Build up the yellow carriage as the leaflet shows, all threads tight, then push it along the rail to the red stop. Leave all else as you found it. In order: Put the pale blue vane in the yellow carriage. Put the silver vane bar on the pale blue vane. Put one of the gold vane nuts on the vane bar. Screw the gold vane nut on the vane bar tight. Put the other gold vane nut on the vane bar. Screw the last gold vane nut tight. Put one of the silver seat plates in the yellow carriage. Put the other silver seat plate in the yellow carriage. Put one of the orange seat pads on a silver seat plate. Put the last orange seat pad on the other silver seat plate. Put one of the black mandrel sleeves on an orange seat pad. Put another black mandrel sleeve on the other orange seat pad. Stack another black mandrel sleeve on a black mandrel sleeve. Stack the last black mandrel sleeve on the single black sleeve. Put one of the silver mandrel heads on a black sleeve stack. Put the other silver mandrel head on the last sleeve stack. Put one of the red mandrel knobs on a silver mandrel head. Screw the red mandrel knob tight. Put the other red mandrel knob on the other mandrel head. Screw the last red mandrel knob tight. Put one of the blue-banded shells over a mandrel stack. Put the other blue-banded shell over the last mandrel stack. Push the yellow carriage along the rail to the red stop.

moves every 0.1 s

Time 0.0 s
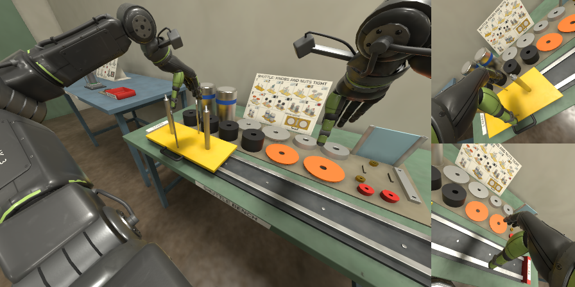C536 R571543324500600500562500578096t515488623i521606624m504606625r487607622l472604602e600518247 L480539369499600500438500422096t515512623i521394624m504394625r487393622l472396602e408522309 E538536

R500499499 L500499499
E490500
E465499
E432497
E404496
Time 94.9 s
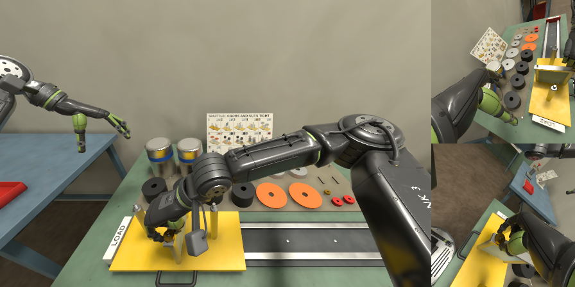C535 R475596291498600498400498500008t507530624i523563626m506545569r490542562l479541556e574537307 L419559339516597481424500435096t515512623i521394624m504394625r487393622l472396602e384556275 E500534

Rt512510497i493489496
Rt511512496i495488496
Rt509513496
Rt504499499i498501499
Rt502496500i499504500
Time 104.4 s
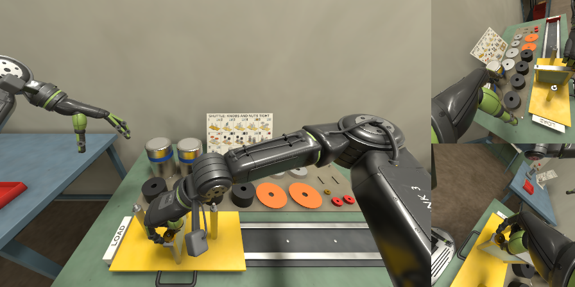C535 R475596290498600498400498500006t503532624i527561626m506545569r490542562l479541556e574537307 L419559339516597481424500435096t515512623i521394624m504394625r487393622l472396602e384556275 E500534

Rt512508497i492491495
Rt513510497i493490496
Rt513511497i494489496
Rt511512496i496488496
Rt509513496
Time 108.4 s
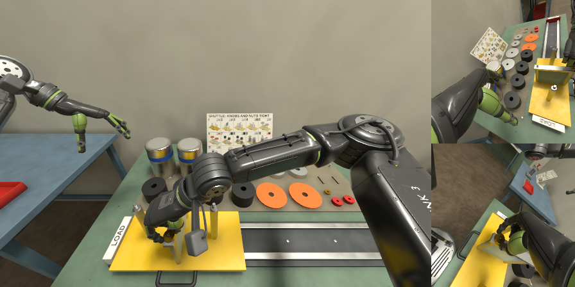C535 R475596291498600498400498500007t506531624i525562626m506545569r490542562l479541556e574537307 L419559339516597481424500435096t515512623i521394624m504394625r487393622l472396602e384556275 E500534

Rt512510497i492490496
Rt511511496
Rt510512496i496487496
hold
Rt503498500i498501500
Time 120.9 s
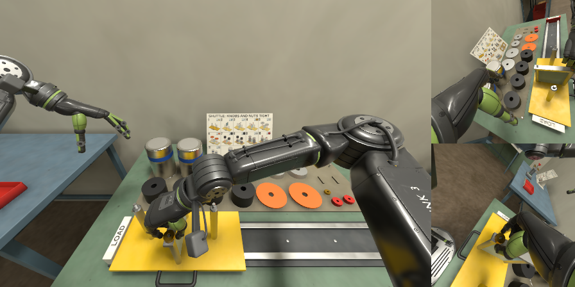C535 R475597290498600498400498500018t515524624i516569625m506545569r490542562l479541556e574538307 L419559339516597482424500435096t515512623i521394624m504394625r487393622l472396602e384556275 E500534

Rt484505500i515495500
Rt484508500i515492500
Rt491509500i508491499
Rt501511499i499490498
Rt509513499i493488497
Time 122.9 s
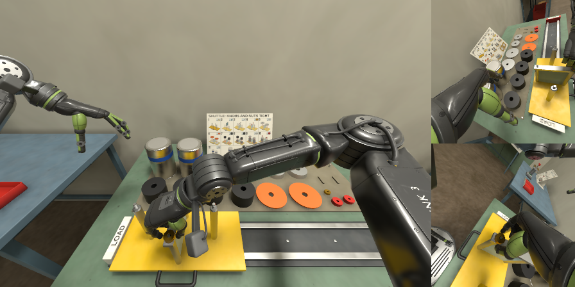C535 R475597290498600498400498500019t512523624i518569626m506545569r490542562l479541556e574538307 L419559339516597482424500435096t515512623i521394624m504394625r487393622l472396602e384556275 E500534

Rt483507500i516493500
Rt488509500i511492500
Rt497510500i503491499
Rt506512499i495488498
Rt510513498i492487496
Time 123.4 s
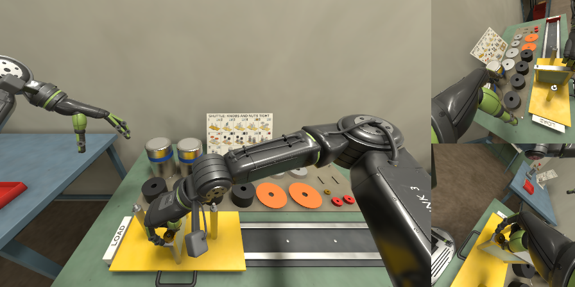C535 R475597290498600498400498500002t500535624i530559626m506545569r490542562l479541556e574538307 L419559339516597481424500435096t515512623i521394624m504394625r487393622l472396602e384556275 E500534

Rt511507499i494490497
Ri494491496
Rt512506499i494491496
Rt512507498i493491496
Rt512508497i493490496
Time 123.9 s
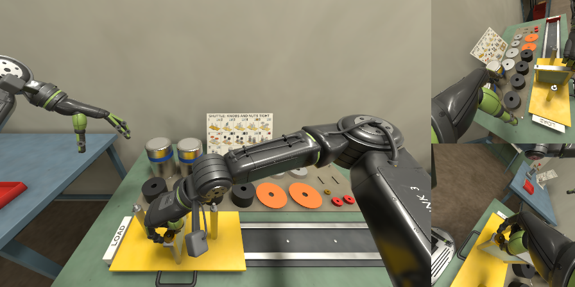C535 R475597290498600498400498500007t505531624i525562626m506545569r490542562l479541556e574538307 L419559339516597481424500435096t515512623i521394624m504394625r487393622l472396602e384556275 E500534

Rt512509497i493489496
Rt512510497i494488496
Rt511512496i495488496
Rt509513496
Rt504499500i498501500
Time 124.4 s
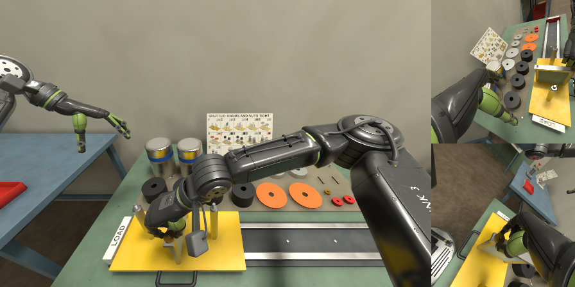C535 R475597291498600498400498500012t515528624i515565626m506545569r490542562l479541556e574538307 L419559339516597481424500435096t515512623i521394624m504394625r487393622l472396602e384556275 E500534

Rt502496500i499504500
Rt501495500i499505500
Rt496497499i503503499
Rt488500500i510499500
Rt483505500i515494500
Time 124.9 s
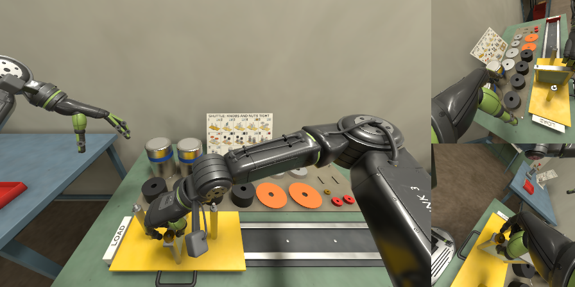C535 R475597290498600498400498500018t509524624i521568626m506545569r490542562l479541556e574538307 L419559339516597482424500435096t515512623i521394624m504394625r487393622l472396602e384556275 E500534

Rt485508500i514492500
Rt494510499i507491499
Rt503512499i498490498
Rt509513499i493487497
Rt511508500i493490497
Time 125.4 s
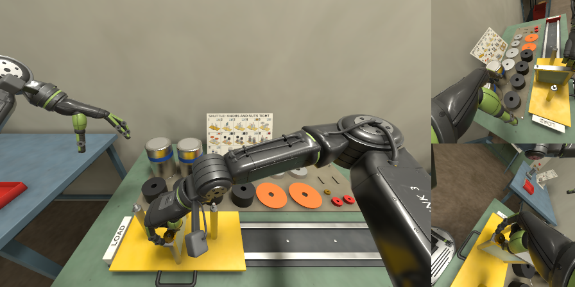C535 R475597290498600498400498500002t501535624i529559625m506545569r490542562l479541556e574538307 L419559339516597481424500435096t515512623i521394624m504394625r487393622l472396602e384556275 E500534

hold
Rt511507499i494491497
Rt512507498i494491496
Rt513507498i493491496
Rt513508497i492491496
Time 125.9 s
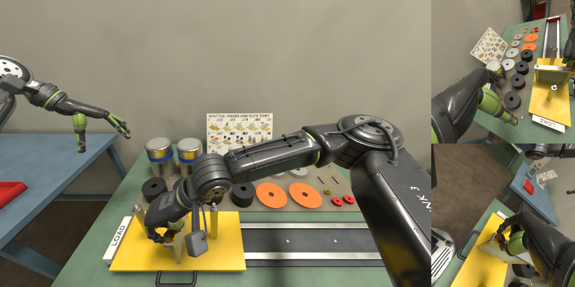C535 R475597290498600498400498500007t504531624i525562626m506545569r490542562l479541556e574538307 L419559339516597481424500435096t515512623i521394624m504394625r487393622l472396602e384556275 E500534

Rt514509497i493490496
Rt513511497i494489496
Rt512512496
Rt507499500i496501500
Rt506497500i498503500
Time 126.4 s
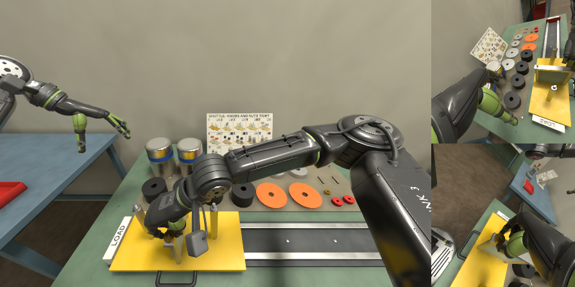C535 R475597290498600498400498500013t514527624i516565626m506545569r490542562l479541556e574538307 L419559339516597481424500435096t515512623i521394624m504394625r487393622l472396602e384556275 E500534

Rt504495500i498505500
Rt499496500i501503499
Rt491499500i507501500
Rt485504500i514496500
Rt483508500i515493500
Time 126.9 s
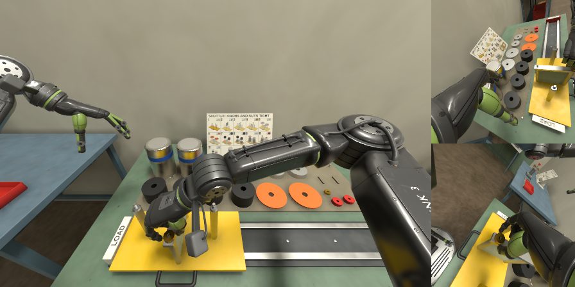C535 R475597291498600498400498500016t505525624i525567626m506545569r490542562l479541556e574538307 L419559339516597481424500435096t515512623i521394624m504394625r487393622l472396602e384556275 E500534

Rt490509500i510492500
Rt499510499i501490498
Rt508512499i495488497
Rt510512498i492487496
Rt511506500i494491497
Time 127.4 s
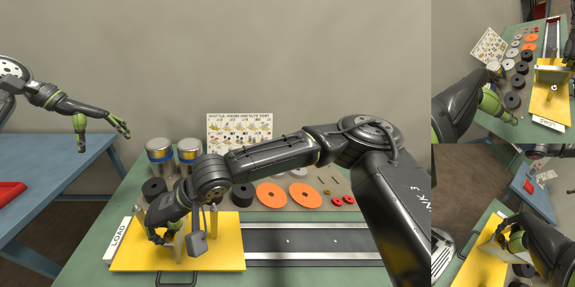C535 R475597290498600498400498500002t501535624i529559625m506545569r490542562l479541556e574538307 L419559339516597481424500435096t515512623i521394624m504394625r487393622l472396602e384556275 E500534

Ri494491497
Rt511506499i494491497
Rt512507498i493491496
Rt514507498i493491496
Rt515508497i493491495
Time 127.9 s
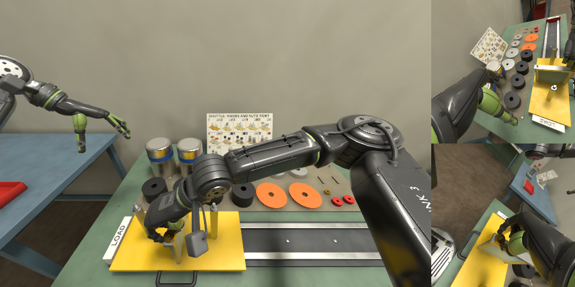C535 R475597290498600498400498499007t504532624i523562626m506545569r490542562l479541556e574538307 L419559339516597481424500435096t515512623i521394624m504394625r487393622l472396602e384556275 E500534

Rt515509497i493490496
Rt515510497
hold
Rt508508498i500491498
Rt506499500i499499500
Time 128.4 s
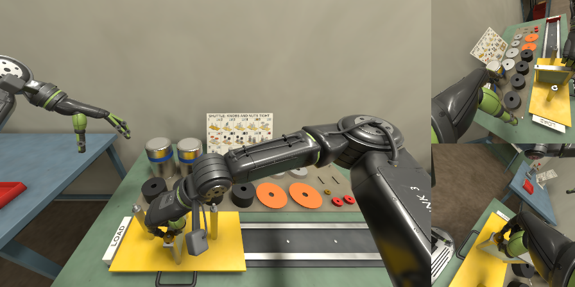C535 R475597291498600499400498500009t510530623i516564626m506545569r490542562l479541556e574538307 L419559339516597481424500435096t515512623i521394624m504394625r487393622l472396602e384556275 E500534

Rt506493500i498505500
hold
Rt503496500
Ri500502500
Rt499499500
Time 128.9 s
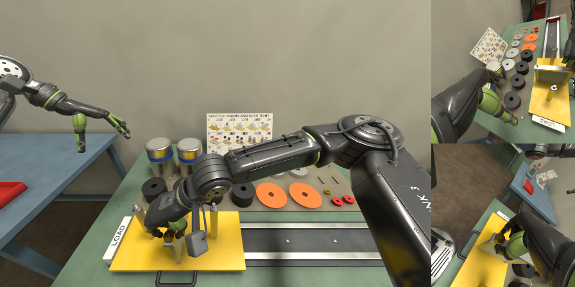C535 R475597291498600498400498500019t516523624i515569625m506545569r490542562l479541556e574538307 L419559339516597482424500435096t515512623i521394624m504394625r487393622l472396602e384556275 E500534

Rt500501500
Rt499500500m500500502r500499501
Rt499500501i500501500m500499504r500500502l500500502
hold
Rm500499504r500500502
R501500499500499500500m500500502l500499501
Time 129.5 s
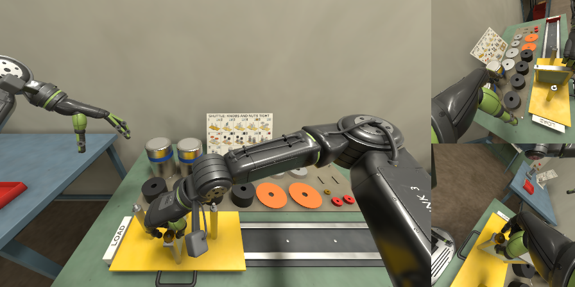C535 R475597290498600498400498500019t515523625i515571626m506543573r490542564l479541558e574538307 L419559339516597481424500435096t515512623i521394624m504394625r487393622l472396602e384556275 E500534

R501500498501495499500
R502499498501492499500r500499501l500499501
R502499497501492499500
R502499498501493499500r500499501
hold
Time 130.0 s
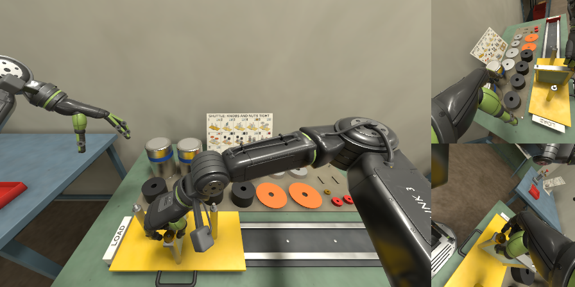C535 R476597290500600500401500488019t515523625i515571626m506543574r490541565l478539559e573539308 L419559339516597481424500435096t515512623i521394624m504394625r487393622l472396602e384556275 E500534

hold
Rt500505500i500495500
Rt500513500i501487500
Rt500513500i501487500
Rt501506498i501493498
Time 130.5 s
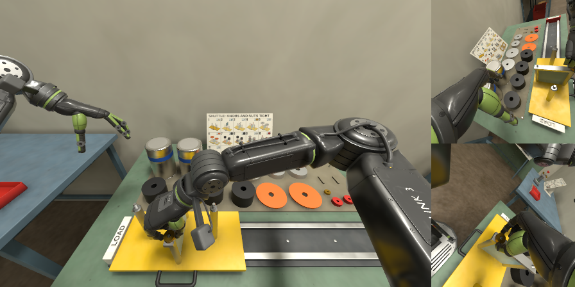C535 R476597290500600500401500487012t515528626i515567627m506544574r490540566l478539559e573539308 L419559339516597481424500435096t515512623i521394624m504394625r487393622l472396602e384556275 E500534

Rt502519493i503480492m500500497r500500498l501500498
Rt504531486i506469485r500500497
Rt503533485i506467484m500500497l501501497
Rt503535484i507465483m500500497r500500497
Ri507464483m500500497r500500497l500500498
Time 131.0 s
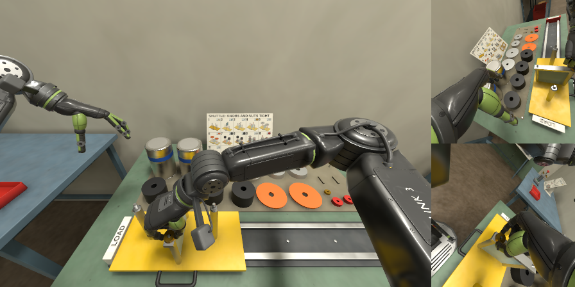C535 R476597290500600500401500487009t516530624i515566625m507544570r490540562l479540556e574539307 L419559339516597481424500435096t515512623i521394624m504394625r487393622l472396602e384556275 E500534

Rm500500497l500500498
Rm500500497r500500497l500500498
hold
R501498498500503500500m500500497r500501497l500501498
R501498498500507501500
R501498498500508501500m500500497l500501498
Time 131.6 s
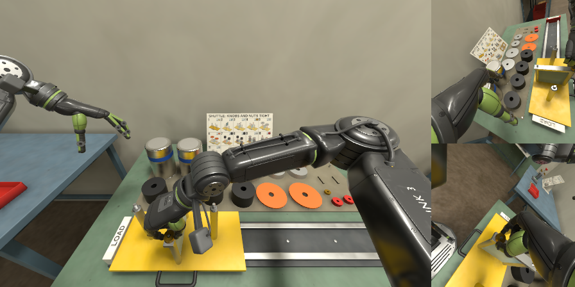C535 R476597290500600500400500492009t515530624i515565625m507544565r490541558l479541553e574538307 L419559339516597481424500435096t515512623i521394624m504394625r487393622l472396602e384556275 E500534

R501497498500508500500m500501498r499501498l500501498
R501498498501509500500
R501498499501509500500e497489498
R501498499500509500500m500500499r500502499
R501498499500509500500
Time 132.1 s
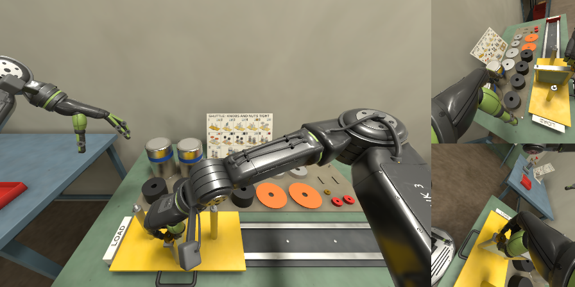C535 R476597290500600500400500509010t512530624i516565625m507545563r490542556l478542551e573534306 L419559339516597482424500435096t515512623i521394624m504394625r487393622l472396602e384556275 E500534

R501498499500509500500
R501498499500510500500t509535484
R501498500500510500500
R501498500500509500500
R502498499500509499500t512535484
